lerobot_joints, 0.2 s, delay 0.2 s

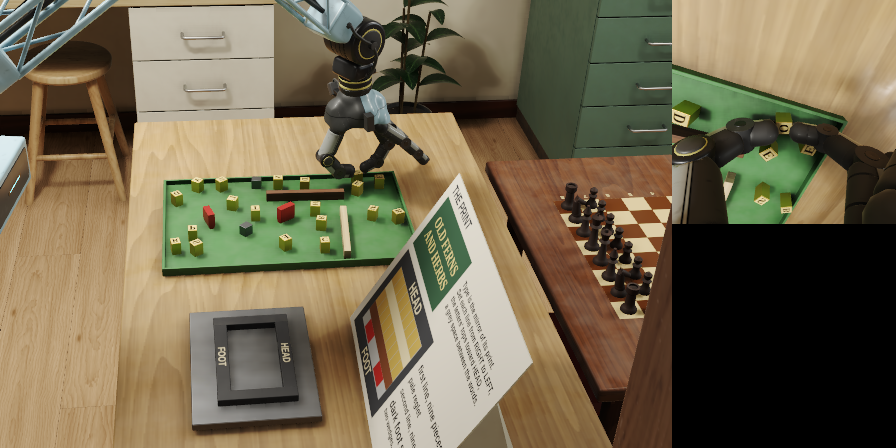R joints -31 52 8 81 -11 44 17, 715 469 30, 6 3 -100, 90 43 7, 11, tips 0 -18 158, 30 124 157, 0 16 160, -30 124 157. Torso joints 514. Camera 698 -1245 1030, -1 84 -55, 100 3 3
{"j1.pos": -30.6, "j2.pos": 52.3, "j3.pos": 8.4, "j4.pos": 80.8, "j5.pos": -10.5, "j6.pos": 43.9, "j7.pos": 17.4, "grip.pos": 7, "thumb_x.pos": 0.0, "thumb_y.pos": -18.1, "thumb_z.pos": 158.5, "index_x.pos": 30.3, "index_y.pos": 124.4, "index_z.pos": 156.8, "middle_x.pos": 0.0, "middle_y.pos": 15.8, "middle_z.pos": 160.5, "ring_x.pos": -30.3, "ring_y.pos": 124.4, "ring_z.pos": 156.8, "t1.pos": 514.0}

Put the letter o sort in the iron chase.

{"j1.pos": -30.6, "j2.pos": 51.8, "j3.pos": 8.4, "j4.pos": 80.8, "j5.pos": -10.4, "j6.pos": 44.4, "j7.pos": 17.3, "grip.pos": 0, "thumb_x.pos": 0.0, "thumb_y.pos": -16.1, "thumb_z.pos": 156.5, "index_x.pos": 30.3, "index_y.pos": 114.6, "index_z.pos": 164.5, "middle_x.pos": 0.0, "middle_y.pos": 10.8, "middle_z.pos": 157.5, "ring_x.pos": -30.3, "ring_y.pos": 114.6, "ring_z.pos": 164.5, "t1.pos": 513.9}
